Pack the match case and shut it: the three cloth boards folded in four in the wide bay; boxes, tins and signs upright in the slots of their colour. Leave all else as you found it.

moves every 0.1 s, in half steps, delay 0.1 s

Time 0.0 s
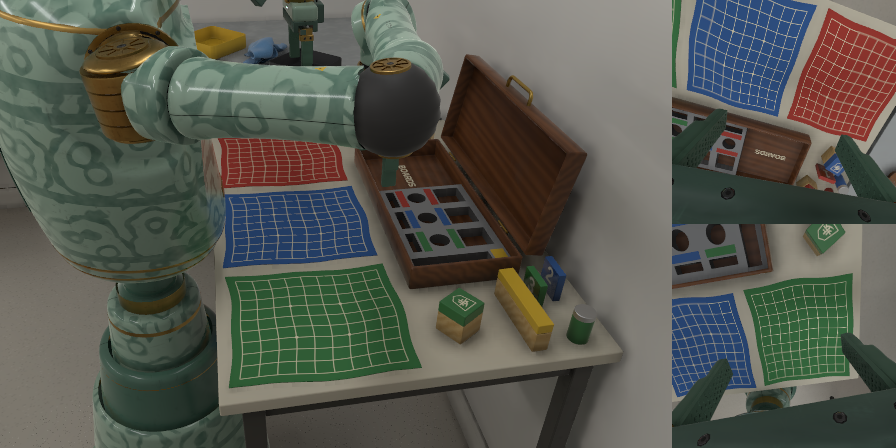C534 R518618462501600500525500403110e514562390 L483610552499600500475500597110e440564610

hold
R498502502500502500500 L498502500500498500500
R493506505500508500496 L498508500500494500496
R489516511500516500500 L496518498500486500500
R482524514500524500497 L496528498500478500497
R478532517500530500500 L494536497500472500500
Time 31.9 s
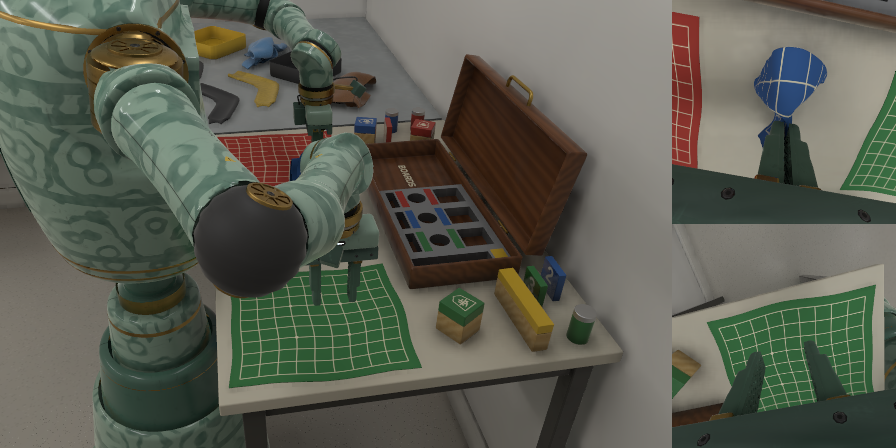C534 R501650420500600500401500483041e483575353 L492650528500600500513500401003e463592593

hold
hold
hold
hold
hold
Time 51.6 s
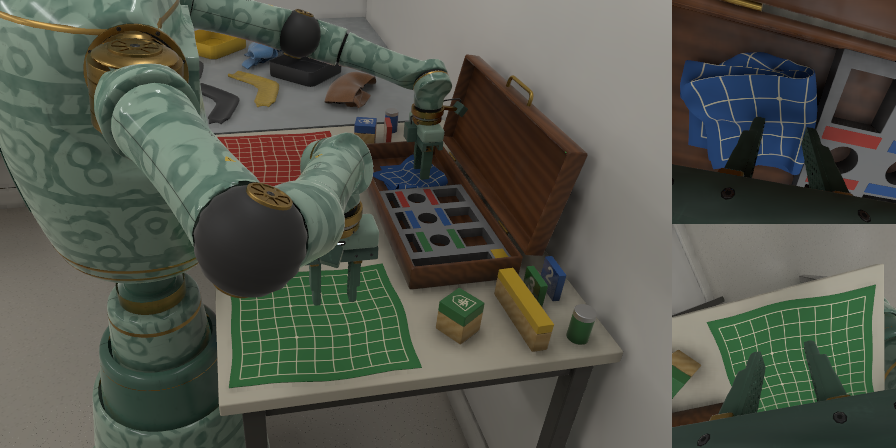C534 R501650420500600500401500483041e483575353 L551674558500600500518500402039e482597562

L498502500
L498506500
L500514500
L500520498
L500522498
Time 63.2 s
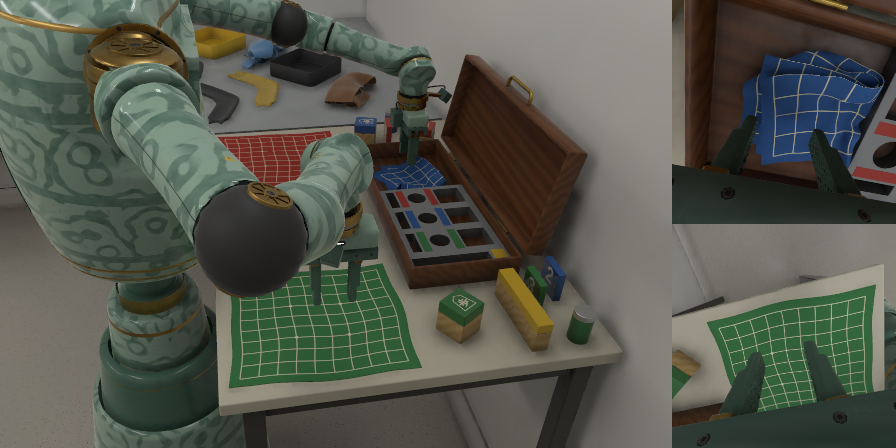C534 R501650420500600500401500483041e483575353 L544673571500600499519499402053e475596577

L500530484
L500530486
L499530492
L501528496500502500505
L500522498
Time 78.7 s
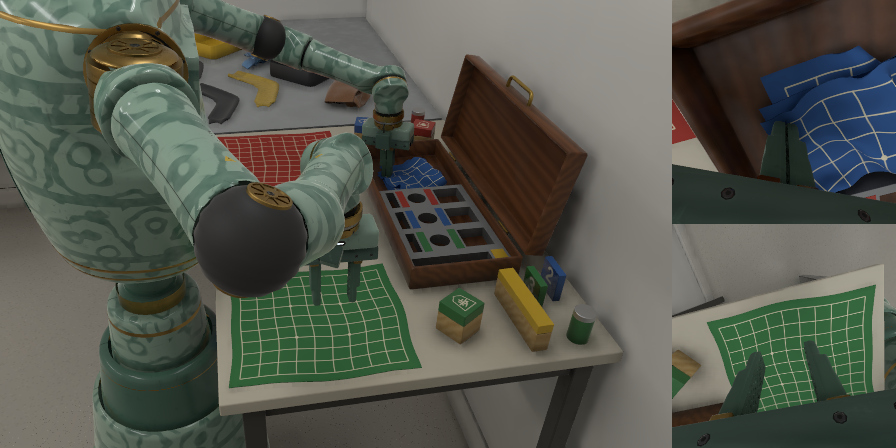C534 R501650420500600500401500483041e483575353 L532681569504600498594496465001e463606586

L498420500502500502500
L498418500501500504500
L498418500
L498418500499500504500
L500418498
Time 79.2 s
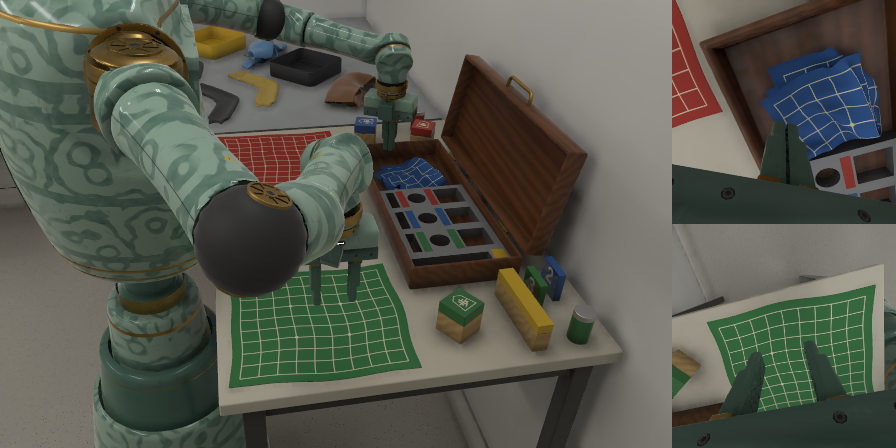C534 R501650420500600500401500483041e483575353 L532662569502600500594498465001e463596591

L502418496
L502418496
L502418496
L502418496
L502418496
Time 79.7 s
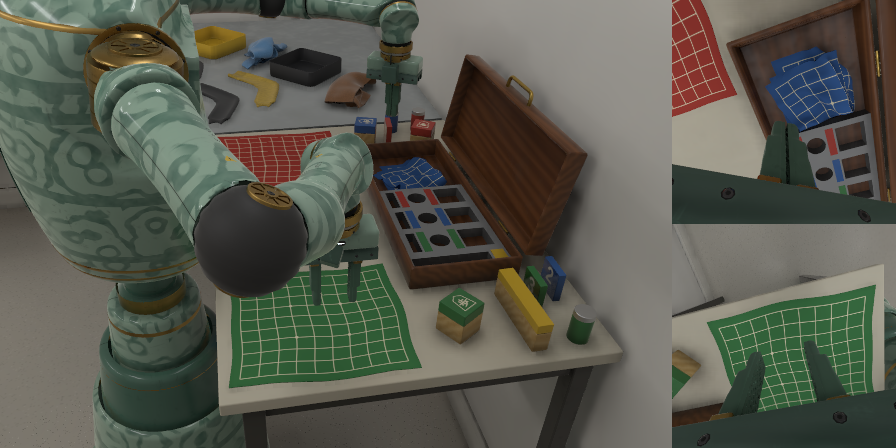C534 R501650420500600500401500483041e483575353 L532639568501600500594499465001e465582594

L502418496
L501418496
L499420494
L495420493
L487422490
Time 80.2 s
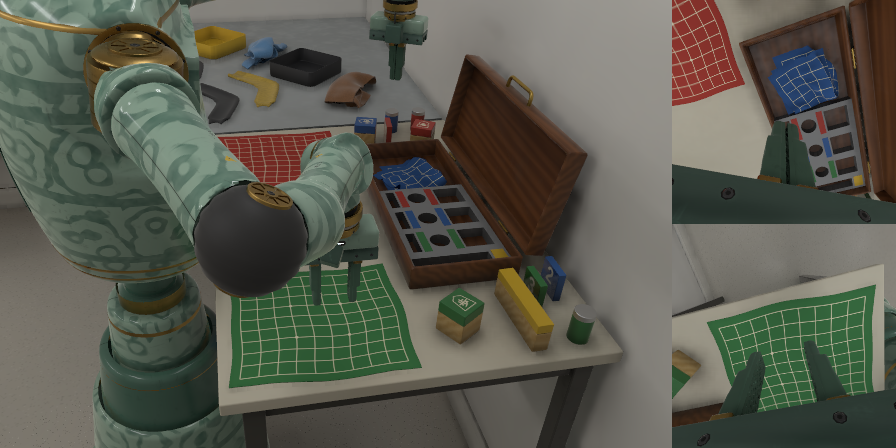C534 R501650420500600500401500483041e483575353 L533619567501600500594499465001e466573594

L479424489
L472424486
L466426483
L464430483e489466505
L462434483e489472505
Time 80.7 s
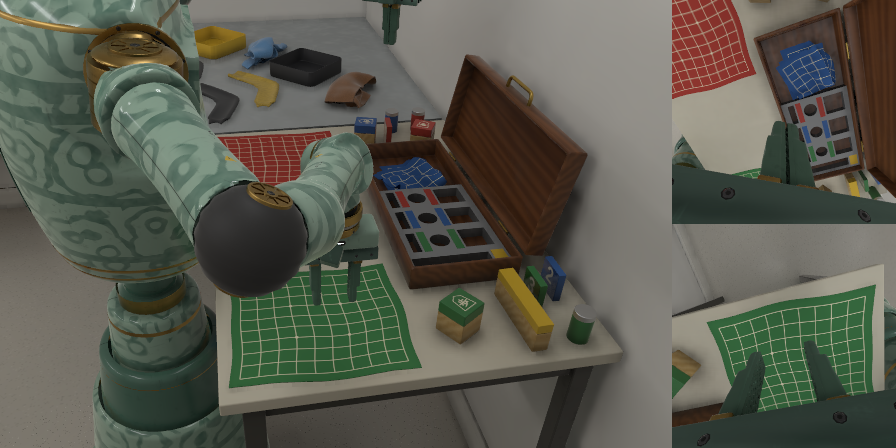C534 R501650420500600500401500483041e483575353 L526598563501600500594499465001e463560596

L454448478500504500500e483476510
L445464473500510500500
L437480470500514502500
L430492467500516502500
L426498464500518502500
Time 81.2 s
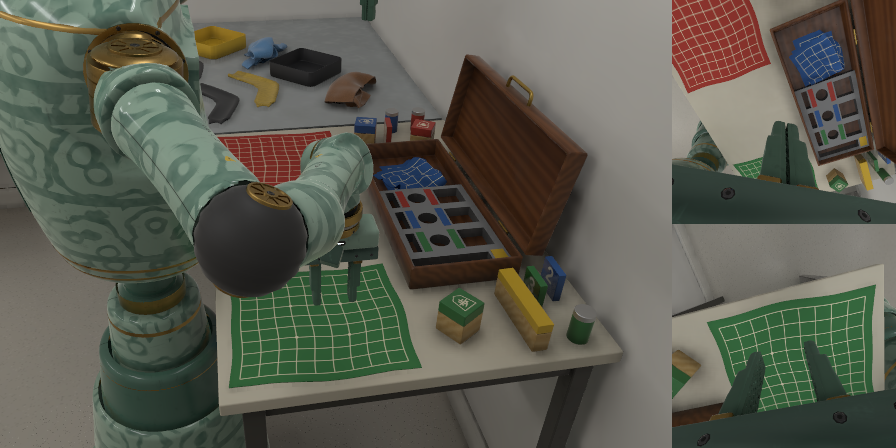C534 R501650420500600500401500483041e483575353 L515588558501600500591499460001e459556598

L428500464500518502500
L428502466500516502500
L434502467498516502500
L449500475498512502500
L466500483500508502500
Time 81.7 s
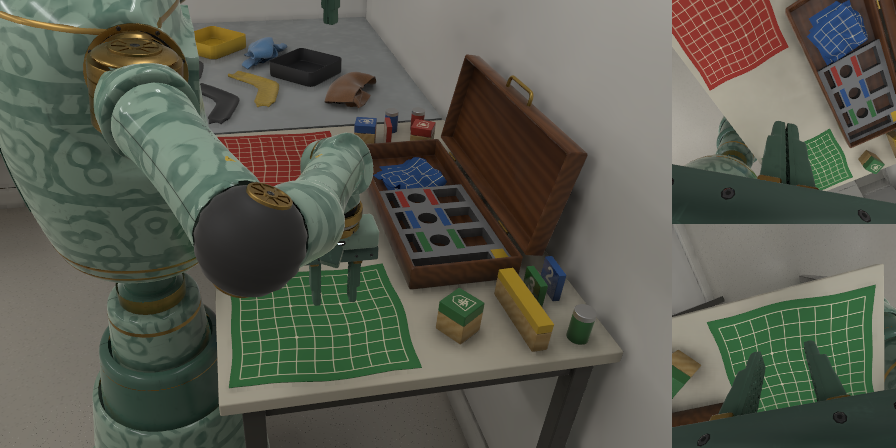C534 R501650420500600500401500483041e483575353 L496588549501600500584500446001e454557602

hold
L494500497
hold
hold
L508510501500504500506
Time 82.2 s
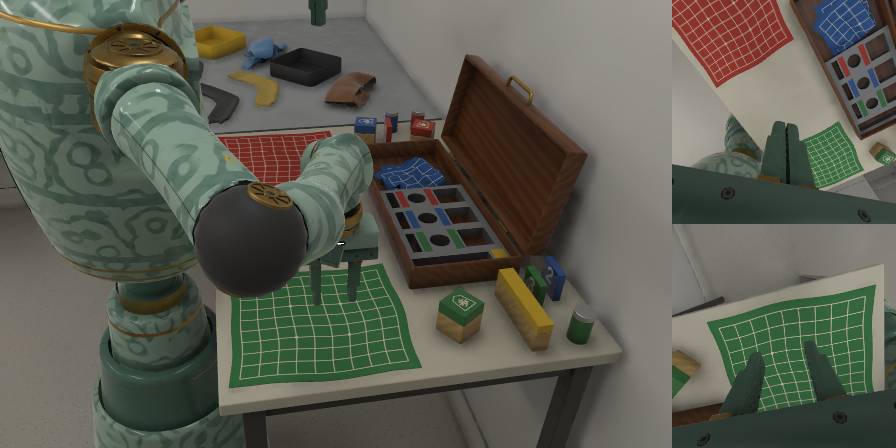C534 R501650420500600500401500483041e483575353 L492588547500600500583500444001e454558603

L520520503500510500509
L537538507500518500500
L553552511500526500507
L561564514500530500500
L563566514500532498508
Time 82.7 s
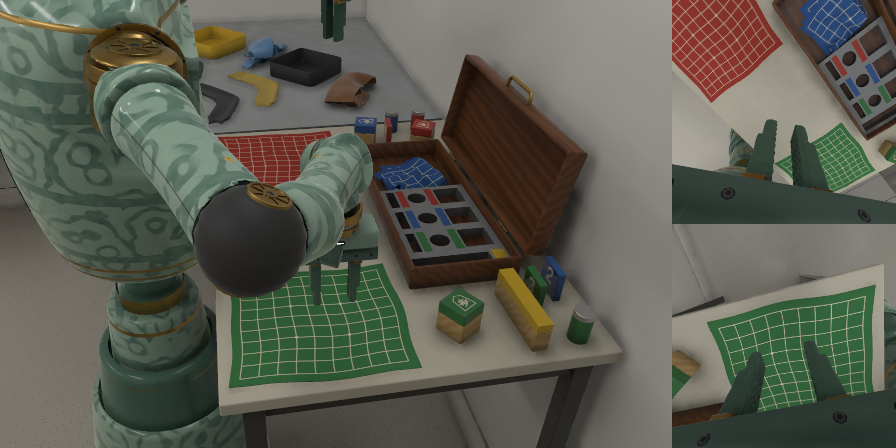C534 R501650420500600500401500483041e483575353 L501597549499600500573501432016e456561602

L565566514500532498500
L565566514500532498507
L567566515500532498500
L567566513500532498507
L565566512500532498500
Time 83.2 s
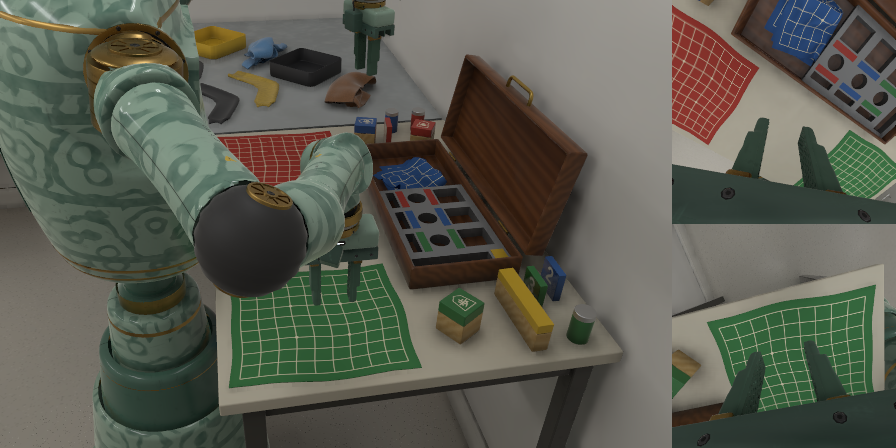C534 R501650420500600500401500483041e483575353 L517614552499600500551500414038e462567598

L565566512500532498508
L565568514500532498500
L563568514500530498504
L559572514500526498500
L551576511500520498500
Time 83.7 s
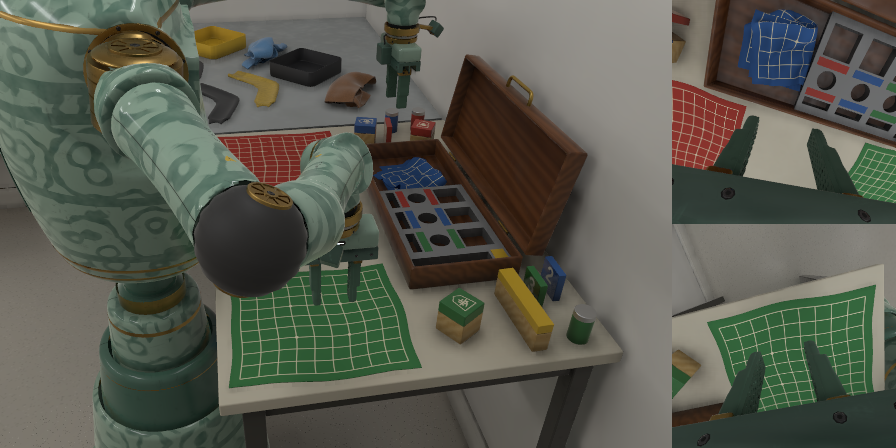C534 R501650420500600500401500483041e483575353 L536634556499600499524500403050e472576588

L541584507500512498500
L533590506
L528594506
L526592505
L526590505
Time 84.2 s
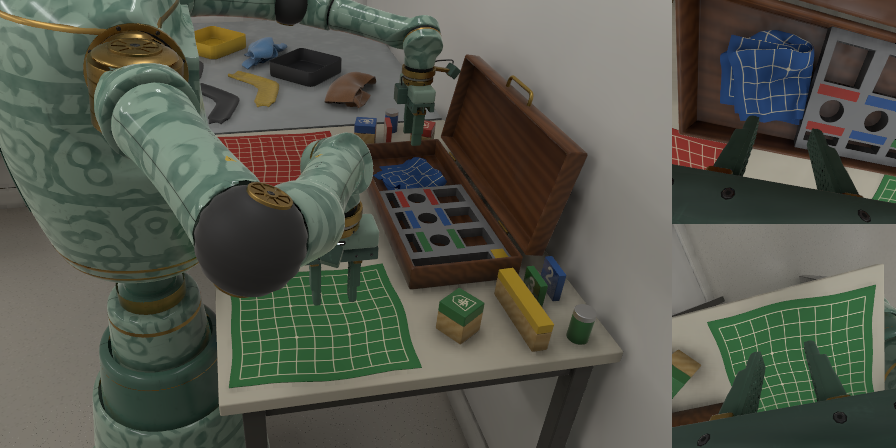C534 R501650420500600500401500483041e483575353 L544654558499600499519500402050e476585580

L524584503
L518564502
L512540502
L506520501
hold
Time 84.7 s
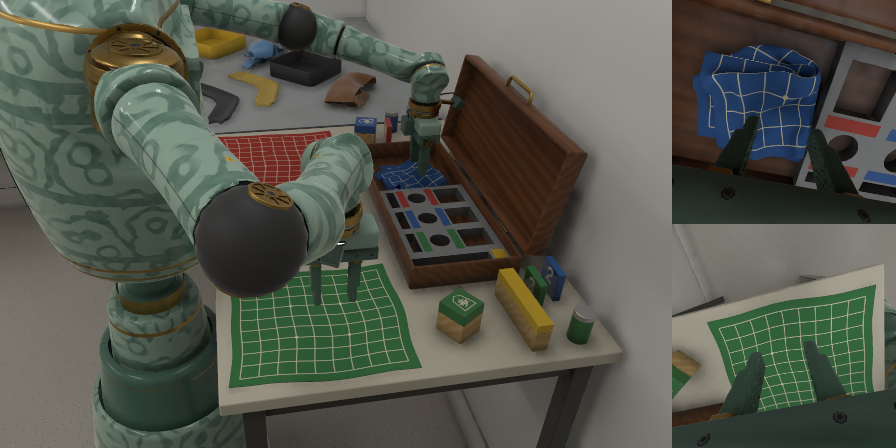C534 R501650420500600500401500483041e483575353 L548671558499600499519499402050e480595568

L500500500
hold
hold
L496500501
L487502504500498500503
L477506507500496500500
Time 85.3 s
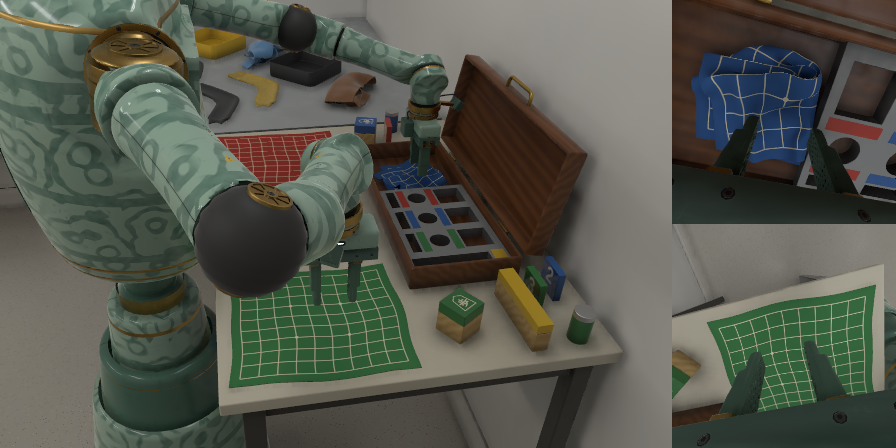C534 R501650420500600500401500483041e483575353 L548672559500600500519500402050e480596568

L468508512500494500503e473514539
L464510513500494500500
L464510513500494500500
L464510513500494500500
L464512511500494500504
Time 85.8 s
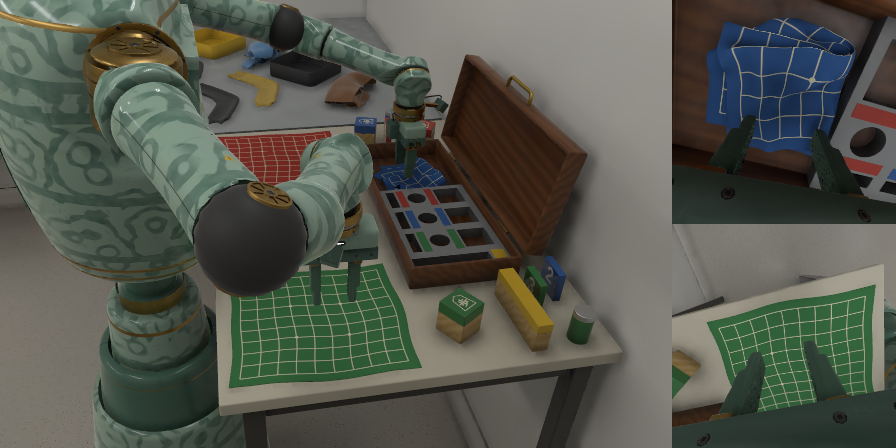C534 R501650420500600500401500483041e483575353 L539674562500600500524500403056e472598580

L468516510
L477522509500498500500
L485528504
L492532501
L498526500
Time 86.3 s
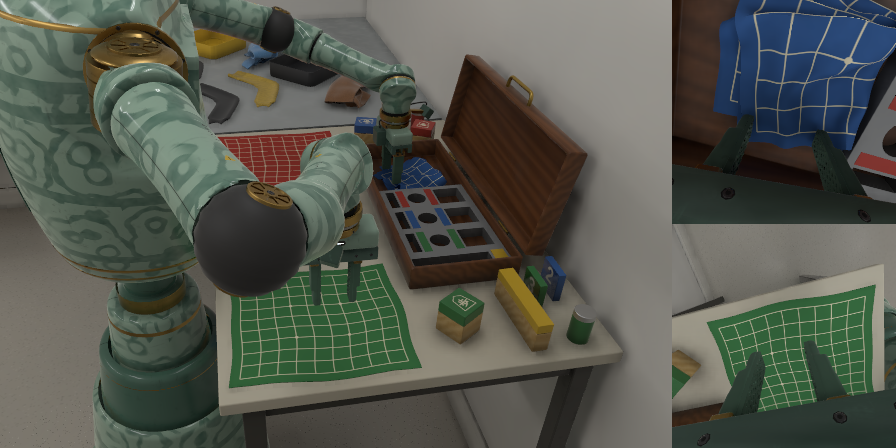C534 R501650420500600500401500483041e483575353 L534681564500600500526500403060e468602582

L498518502
L500506500
hold
hold
L498504500500500500490
hold
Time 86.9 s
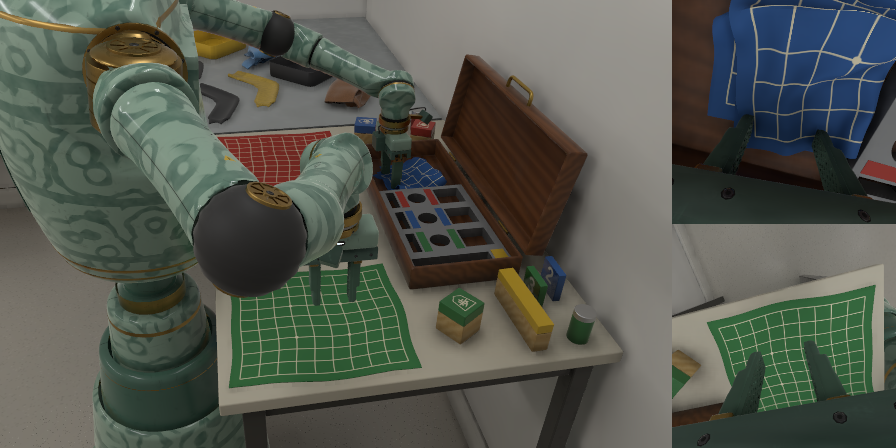C534 R501650420500600500401500483041e483575353 L534682564500600500526500404060e468603582

hold
hold
L500504500500500502490
hold
hold
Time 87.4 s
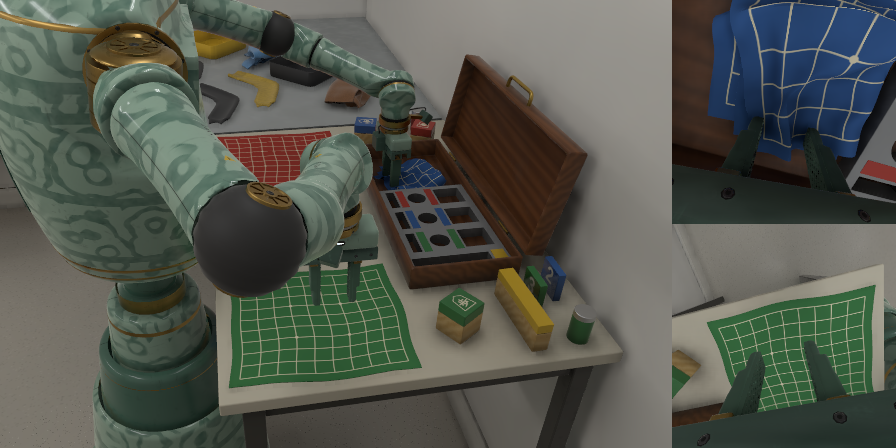C534 R501650420500600500401500483041e483575353 L534682564500600500526500404042e468603582

hold
L500506502500500500490
hold
L498504500500500500497
hold
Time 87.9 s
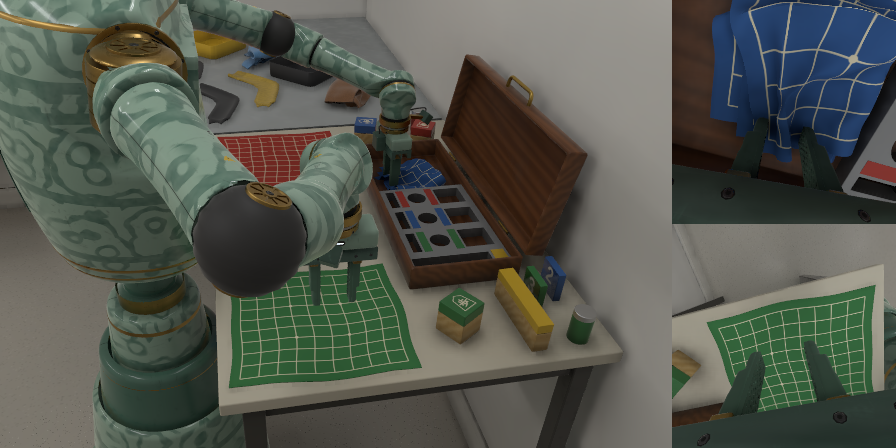C534 R501650420500600500401500483041e483575353 L534682564500600500527500404030e468603581

L498506500500500500490
hold
hold
hold
L498504500500500500490
hold
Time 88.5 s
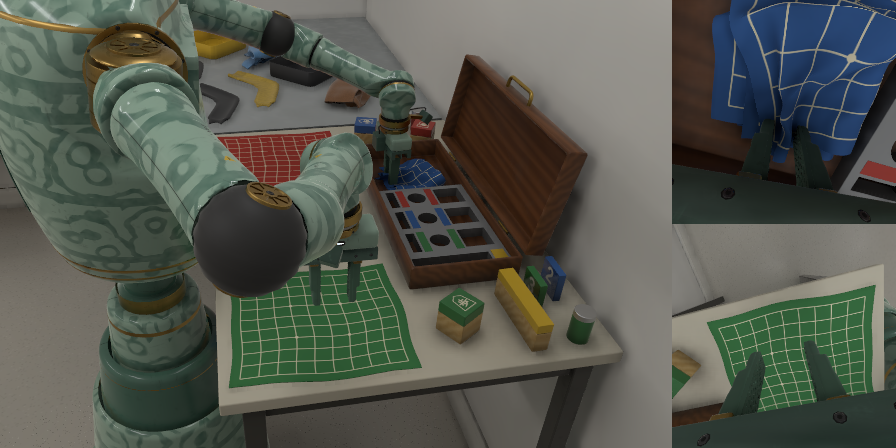C534 R501650420500600500401500483041e483575353 L534682564500600500527500404013e468603582

L500506500
hold
L498506500500500500494
L498506500500500500494
hold
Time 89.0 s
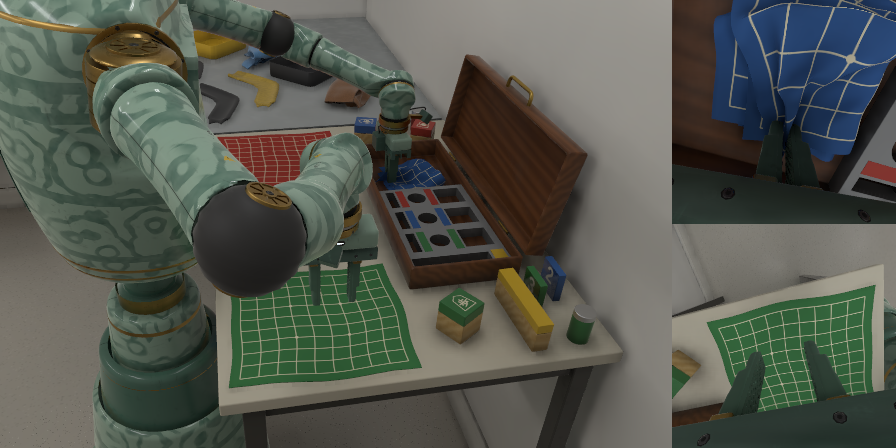C534 R501650420500600500401500483041e483575353 L534682564501600500527500404005e468603582

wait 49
L498498500
L498488500
L500470500
L500452500
L500444500
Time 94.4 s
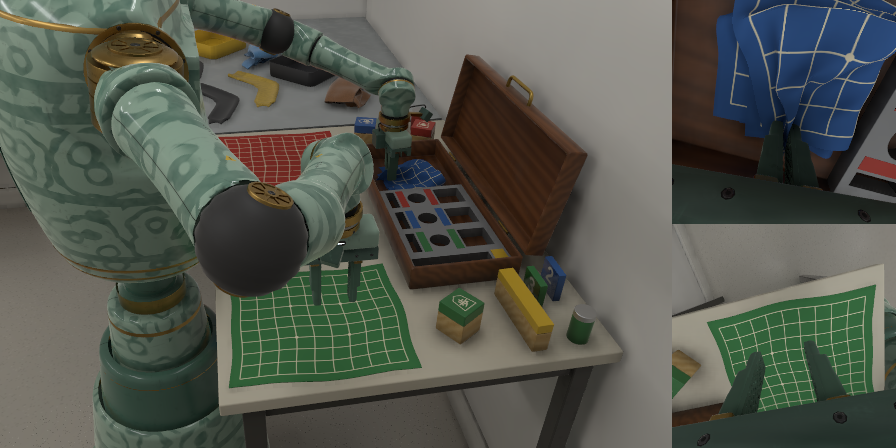C534 R501650420500600500401500483041e483575353 L534680564500600500527500404005e468601583

L500446500
L500460500
L498474500
L498486500
hold
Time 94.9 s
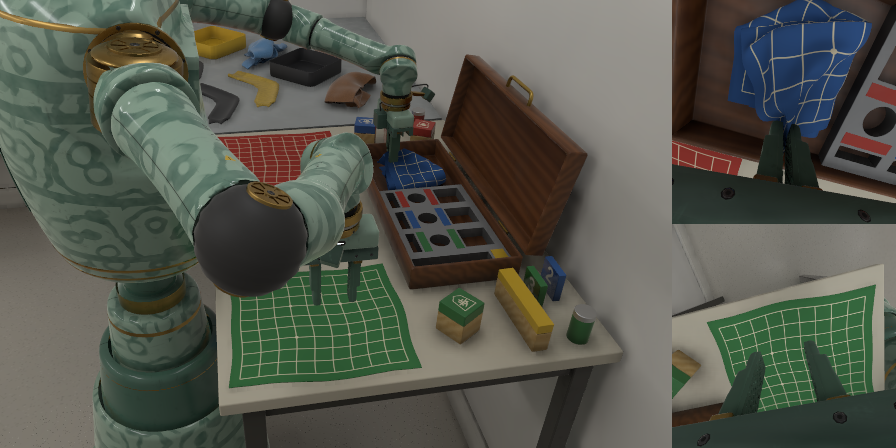C534 R501650420500600500401500483041e483575353 L534668564500600500527500404005e467595587

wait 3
L500500500
L500498500
L500490500
L500478500
L502460502
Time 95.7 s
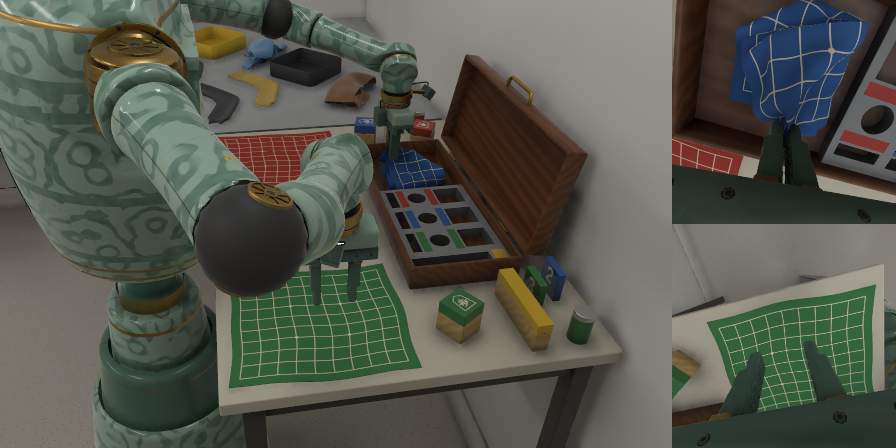C534 R501650420500600500401500483041e483575353 L534666564500600500527500404005e467594588

L504442502
L504432502
L504428501
L504426501
L504428501
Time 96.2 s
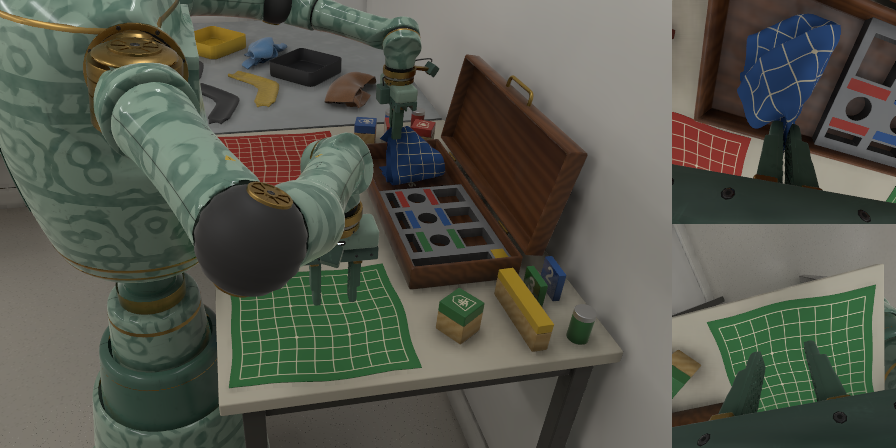C534 R501650420500600500401500483041e483575353 L535653564501600500527500404005e468587590

L504428502
L504428502
L502428500
L500428500
L494428499
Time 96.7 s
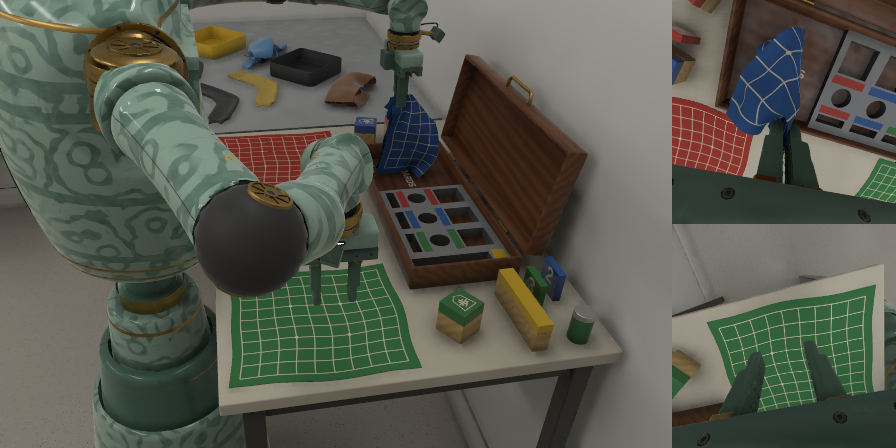C534 R501650420500600500401500483041e483575353 L536634565500600500527500404005e468576592

L490428497
L486430496
L486430496
L482434496
L479438493
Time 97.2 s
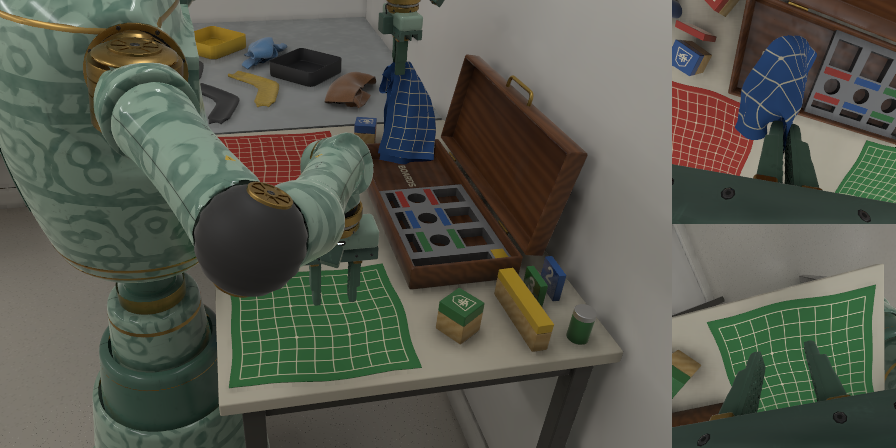C534 R501650420500600500401500483041e483575353 L533616564501600500527500404005e467566593

L465454487
L454472482
L443486476
L437494474
L435500471
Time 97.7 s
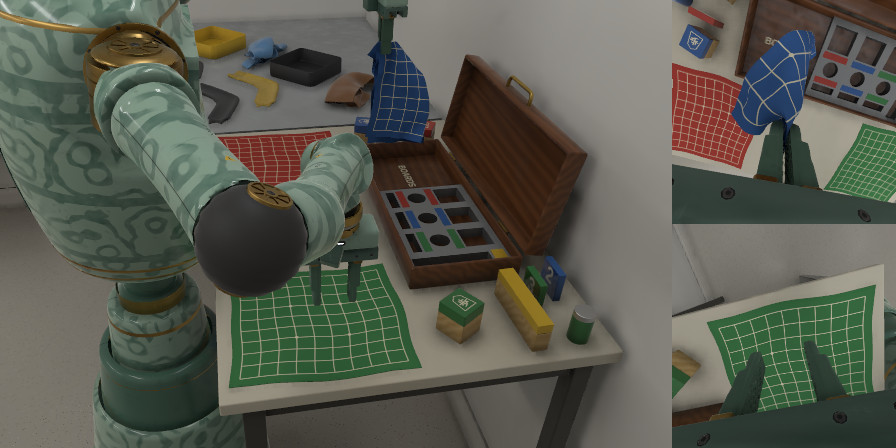C534 R501650420500600500401500483041e483575353 L524605560501600500526500404005e462561597

L433502471e473518523
L433500471e475514519
L433500473
L433500473
L431502471498500502500
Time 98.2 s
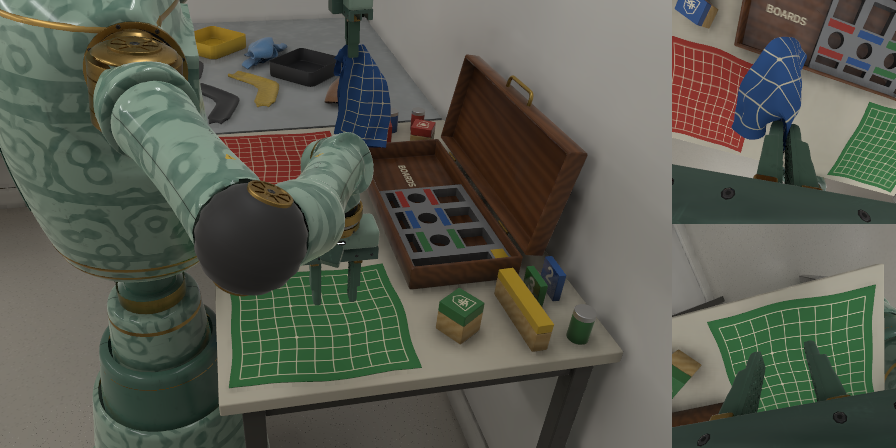C534 R501650420500600500401500483041e483575353 L507605553501600501526500404005e455563602

L435500471
L439500474
L454500480
L470500486
L485500494
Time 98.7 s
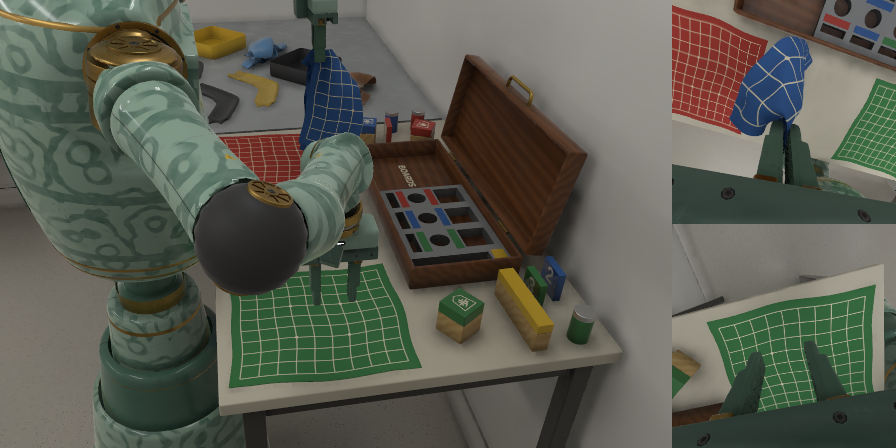C534 R501650420500600500401500483041e483575353 L491605547501600500526500404005e451565605

hold
hold
hold
hold
hold
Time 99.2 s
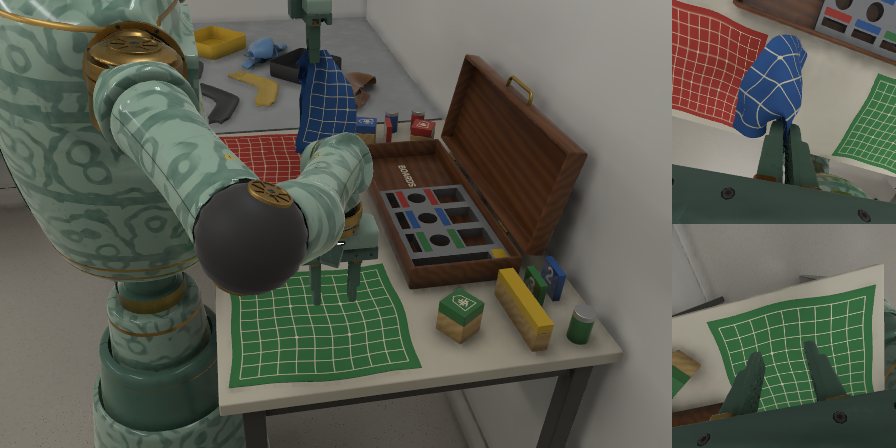C534 R501650420500600500401500483041e483575353 L489605546500600500527500404005e450565605

hold
hold
hold
hold
hold
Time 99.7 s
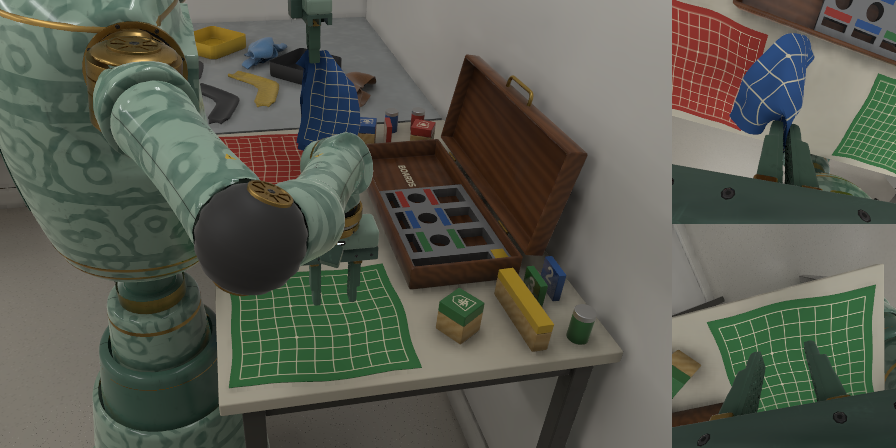C534 R501650420500600500401500483041e483575353 L489605546500600500527500404005e450565605

hold
hold
hold
hold
hold
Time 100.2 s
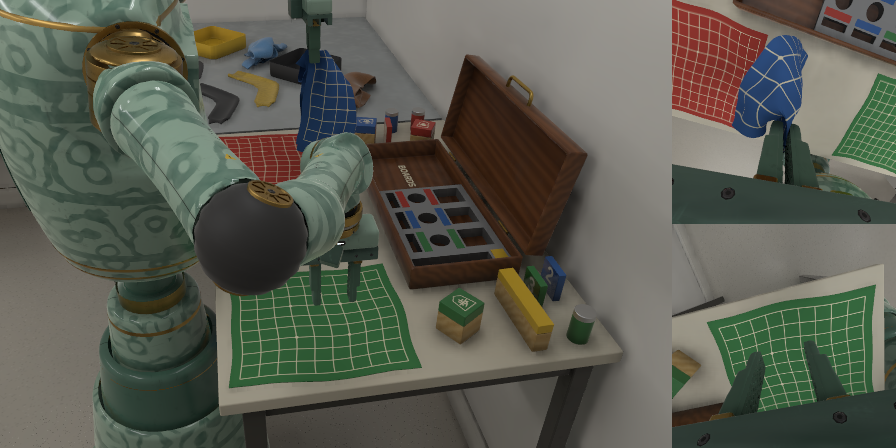C534 R501650420500600500401500483041e483575353 L489605546500600500526500404005e450565605

hold
hold
hold
hold
hold
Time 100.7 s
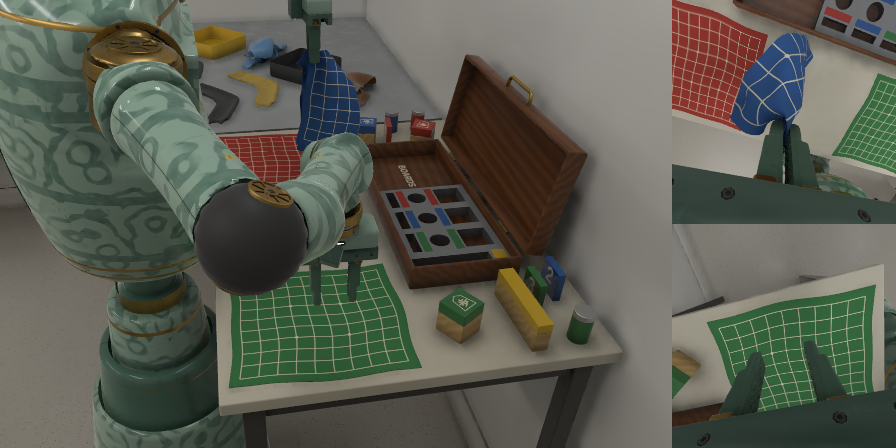C534 R501650420500600500401500483041e483575353 L489605546500600500526500404005e450565605

hold
hold
hold
hold
hold
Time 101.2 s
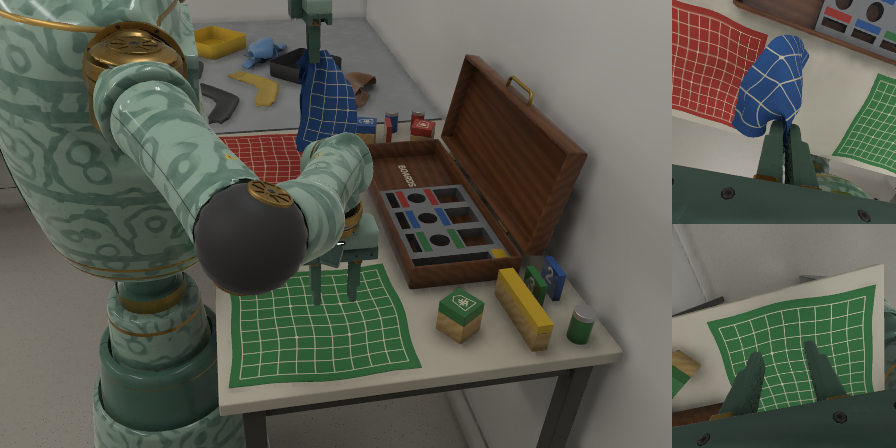C534 R501650420500600500401500483041e483575353 L489605546500600500526500404005e450565605

hold
hold
hold
hold
hold
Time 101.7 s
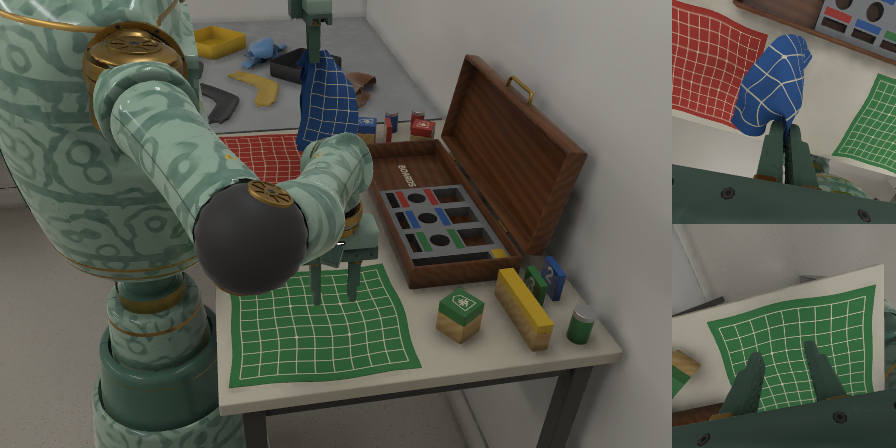C534 R501650420500600500401500483041e483575353 L489605546500600500526500404005e450565605

hold
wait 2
R499500508504500501500 L500498498500496500500
R500498518508500501505 L501496496500490500500
R499498536516500504500 L501492494500482500500
R500498550524500505500 L503490494500476500500
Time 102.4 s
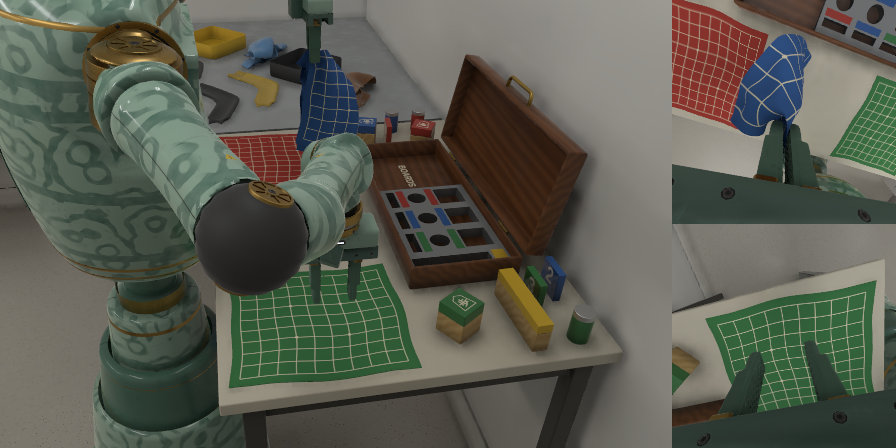C534 R501650423500600504401500483046e484575354 L490605546500600500531500405005e451565605

R497498558527498508500 L503490492500472500500
R498496560529498506500 L503490492500472500500
R498496562531500506500 L503490492500470500500
R498496564531500506503 L503490492500470500500
R498496562531498506500 L503490492500470500500
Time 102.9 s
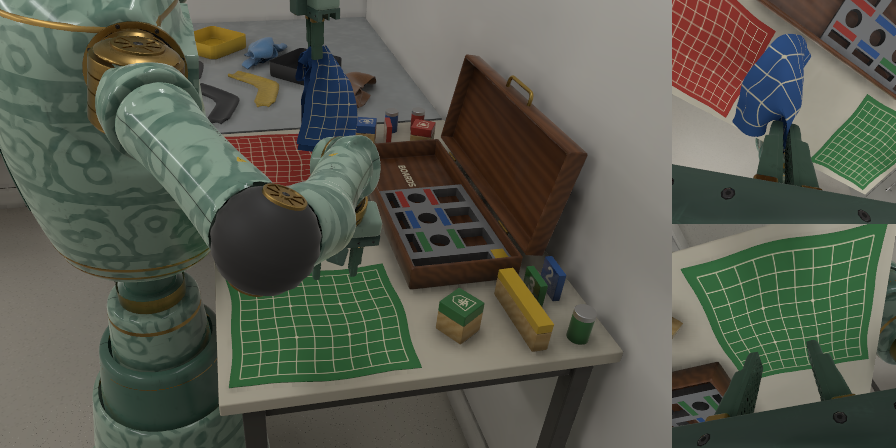C534 R501650437495597526402499482046e486577356 L490603544500600500552500414005e453565604

R500494563531498506500 L503488492500470500500
R498494562531498506500 L503488492500470500500
R498494562529500506504 L503490492500472500500
R498494562531500508500 L501490492500470500500
R500494563531500508500 L503490492500470500500
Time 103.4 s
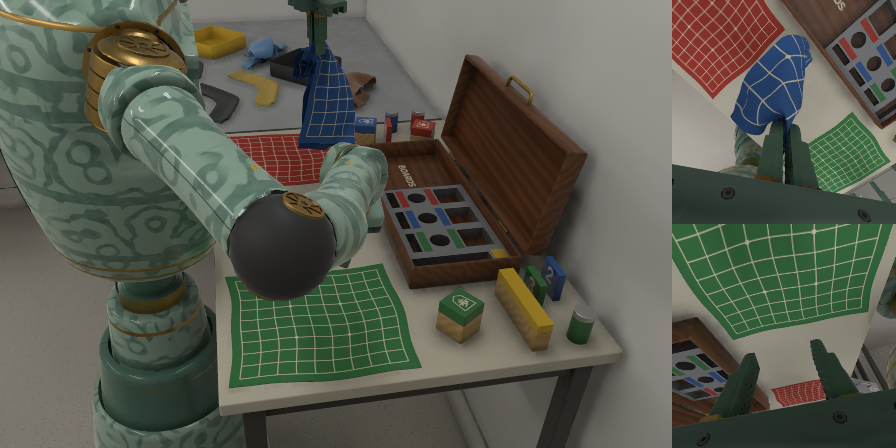C534 R501649453489586550402499481053e490581359 L491600542500600500573500431005e456565602

R498494562531498506500 L503490492500470500500
R498494560531498506504e518520518 L503490492500470500500
R500492561531500506500 L503490492500470498500
R500492561529500506500 L503490492500472500500
R498492560529500506500 L503488492500472500500
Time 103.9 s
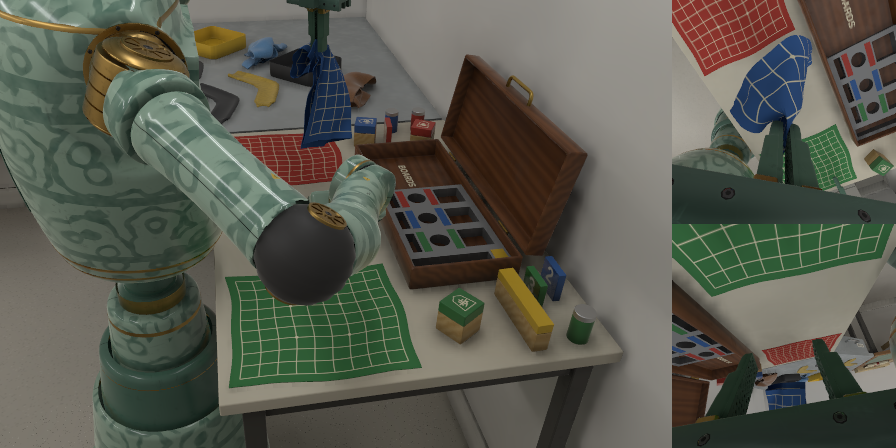C534 R501648469483569570402498479057e494587364 L492598540500600500589500454005e459565600

R498492560531500506505 L501488492500470500500
R498490558531500506500 L503490492500470500500
R498490558531498506500 L503490492500470500500
R498490558531498506500 L503490492500470500500
R498492558531500506504 L501490492498470500500
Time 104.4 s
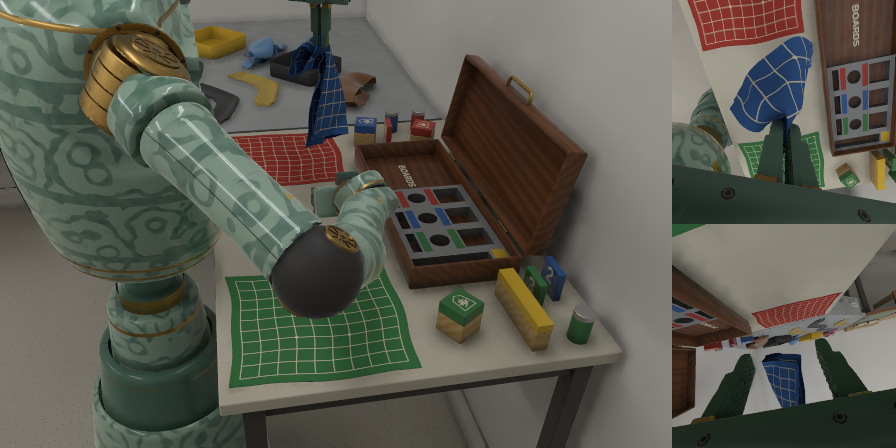C534 R501645486479545587403498477062e496601372 L493595538500600500598500481005e462564598

R499490556529500506500 L501490492500470500500
R499490556529500506500 L503490492500470500500e505486495
R501490557531500506500 L503488492500470500500e505486495
R501490555531500506504 L503488492500472500500
R499490552529500506500 L503490492500472500500
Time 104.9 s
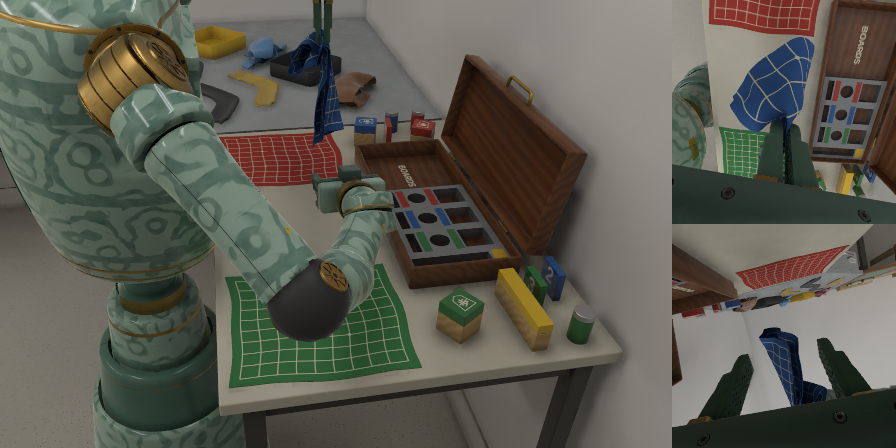C534 R501643501476519595403499476070e491619383 L494592536500600500600500509005e464562596

R500490548528500506500 L503492494500474500500
R499492538522500505500 L501492494500480500500
R501494524514500504500 L501494496500486500500
hold
R500500502
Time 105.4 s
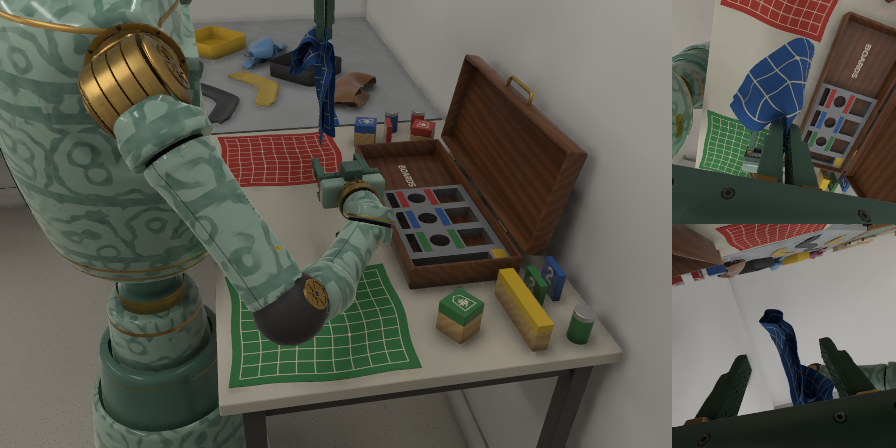C534 R501642510475501597403500475070e487628392 L495590535500600500597500526005e465562595

hold
hold
hold
hold
hold
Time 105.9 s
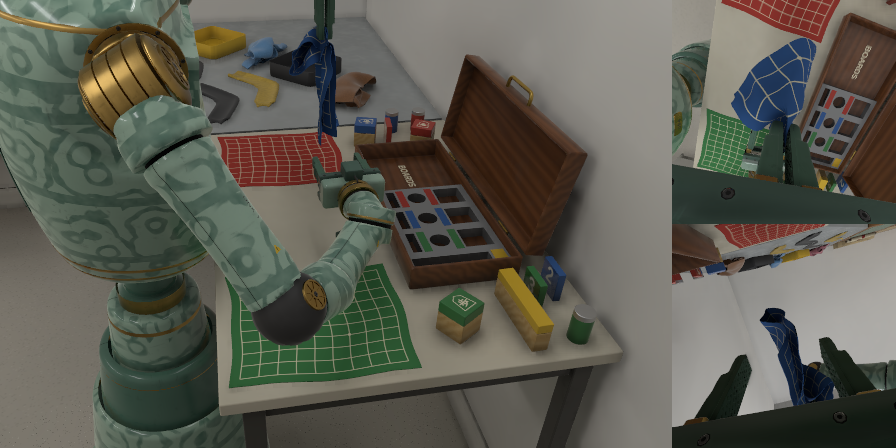C534 R501642511475500597403500475070e487629392 L495590535500600500596500527005e465562595

hold
hold
hold
hold
hold
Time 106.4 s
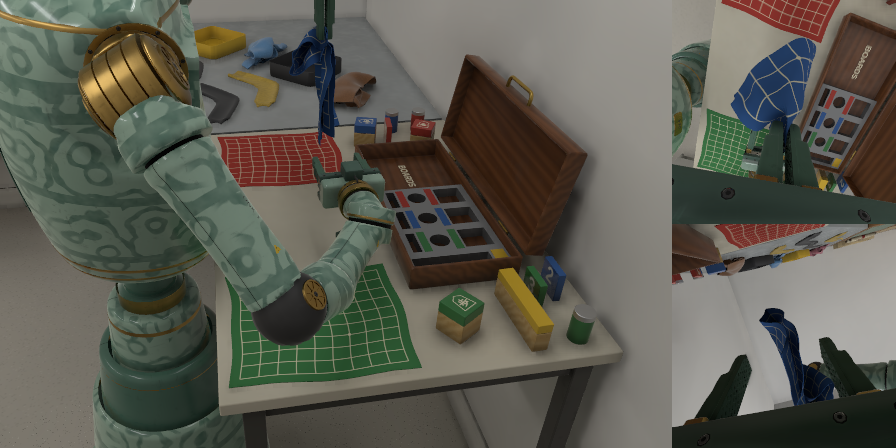C534 R501642511475500597403500475070e487629392 L495590535500600500596500527005e465562595

hold
hold
R497494506
R494490513
R489482525
R486476532
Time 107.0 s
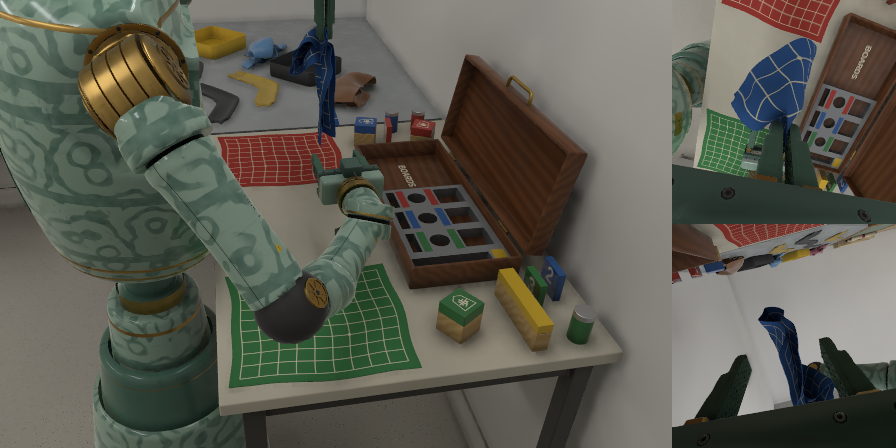C534 R501641512475500597403500475070e488629393 L495590535500600500596500527005e465562595

R483472540
R482476544
R484484546
R484490548
R486494549
